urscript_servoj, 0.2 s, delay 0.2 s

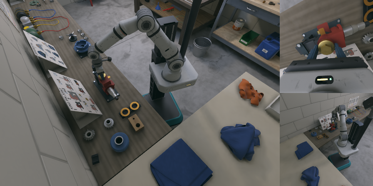R joints 99 28 96 0 55 167, -28 -543 204, 0 0 -100, 100 7 0, 55. Torso joints 503. Base. Camera 750 -461 1059, -53 14 -84, 29 96 -2
servoj([1.7319, 0.4970, 1.6797, 0.0006, 0.9648, 2.9142])
rq_move(128)
set_torso([0.503])
set_base([0.000, 0.000, 0.0000])

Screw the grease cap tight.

servoj([1.7313, 0.4972, 1.6798, 0.0004, 0.9646, 2.8192])
rq_move(93)
set_base([0.000, 0.000, 0.0003])
